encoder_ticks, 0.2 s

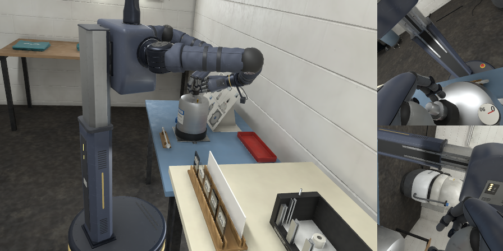R joints 102 50 -124 100 -15 72 -1, 400 -106 1042, 3 86 -50, -100 4 0, 15, tips 15 25 124, 16 68 125, 6 43 75, -10 40 66, -21 39 59. L joints 91 14 -103 75 128 -95 -119, 456 38 993, -1 -1 -100, 100 5 -1, 50, tips 14 -14 124, 24 -79 126, 6 -79 125, -10 -40 66, -22 -39 59. Torso joints 749. Base. Camera -510 -1206 1502, 55 72 -42, 82 -56 10
3206,2612,642,3190,1881,2873,2033,15,15,25,124,16,68,125,6,43,75,-10,40,66,-21,39,59,3085,2206,873,2899,3504,967,694,50,14,-14,124,24,-79,126,6,-79,125,-10,-40,66,-22,-39,59,749,0,0,2048

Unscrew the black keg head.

3205,2612,642,3190,1881,2872,2032,16,15,25,124,15,68,125,6,43,75,-10,40,66,-21,39,59,3096,2133,853,2880,3423,858,478,50,15,-14,124,24,-79,126,6,-79,125,-10,-40,66,-21,-39,60,751,0,0,2048
